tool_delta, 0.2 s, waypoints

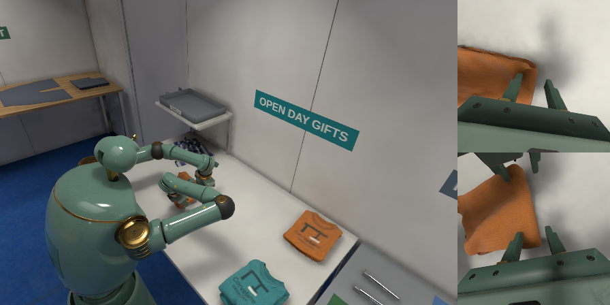R -173 950 950, 21 90 39, 63 18 -76, 46. L -77 949 1030, -4 98 18, 64 17 -75, 46. Base. Camera 997, 3 56 83, 100 -5 0

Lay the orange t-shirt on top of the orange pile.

R499500502 L499500503500500500500
